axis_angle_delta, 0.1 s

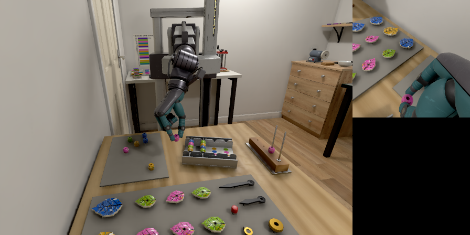R 764 -31 103, 27 29 -92, 53 -84 -11, 0, tips 15 35 122, 16 62 122, 7 31 72, -8 28 66, -17 30 57. Camera 1247 -14 372, -92 -3 -40, -2 100 -2

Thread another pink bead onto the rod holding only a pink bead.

position: -0.5 5.2 1.3; rotation: -0.08 0.15 -0.99 4.1; thumb: 0.1 1.2 -0.4; index: 0.1 -1.0 -0.2; middle: 0.0 0.0 -0.1; ring: 0.0 0.0 -0.3; little: 0.0 0.1 0.0
